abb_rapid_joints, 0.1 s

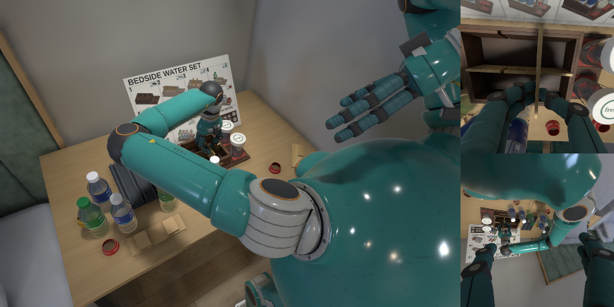R joints 139 28 -28 123 109 -97 21, 107 92 525, 33 54 -78, -59 76 28, 126, tips 0 -75 146, 12 74 147, -12 74 147. L joints 79 56 -70 100 -97 84 -20, 474 180 95, 1 0 -100, 17 -99 0, 0, tips 0 9 145, 12 -9 147, -12 -9 147. Torso joints 472. Base. Camera -110 411 775, 58 -32 -75, -39 -92 9
T_ROB_R: MoveAbsJ [139.0,27.5,-28.5,122.8,108.7,-96.7,20.8], vmax, fine, tool0;
T_ROB_R: g_MoveTo 126.1;
T_ROB_R: Set_thumb [0.0,-74.9,145.6];
T_ROB_R: Set_index [11.5,73.7,146.7];
T_ROB_R: Set_middle [-11.5,73.7,146.7];
T_ROB_L: MoveAbsJ [79.1,56.2,-69.8,100.2,-97.3,83.7,-19.6], vmax, fine, tool0;
T_ROB_L: g_MoveTo 0.2;
T_ROB_L: Set_thumb [0.0,8.7,145.2];
T_ROB_L: Set_index [11.5,-8.7,146.6];
T_ROB_L: Set_middle [-11.5,-8.6,146.9];
Set_torso [471.9];
Set_base [0.0,0.0,0.0];

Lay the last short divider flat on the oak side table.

T_ROB_R: MoveAbsJ [138.9,27.5,-28.5,122.8,108.7,-96.7,20.8], vmax, fine, tool0;
T_ROB_R: Set_index [11.5,73.6,146.8];
T_ROB_R: Set_middle [-11.5,73.6,146.8];
T_ROB_L: MoveAbsJ [81.8,56.5,-68.0,100.2,-94.0,86.5,-19.0], vmax, fine, tool0;
T_ROB_L: g_MoveTo 0.4;
T_ROB_L: Set_thumb [0.0,-1.4,140.9];
T_ROB_L: Set_index [11.5,0.2,143.1];
T_ROB_L: Set_middle [-11.5,0.5,142.8];
Set_base [-0.2,0.1,0.0];
